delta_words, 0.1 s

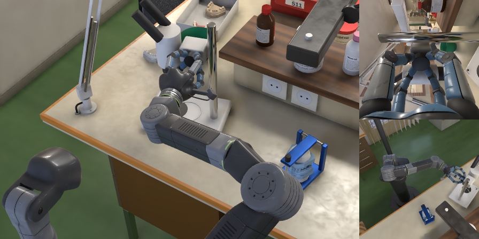R -33 1022 1250, 32 1 95, -68 70 22, 32, tips 0 -22 145, 28 4 147, 1 26 147, -21 3 146. Camera 1295, -4 70 71, 100 6 0

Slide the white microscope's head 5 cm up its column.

R left 1 up 14 near 1 tipaway 1 close 15t500521488i461496477m499463478r531496480
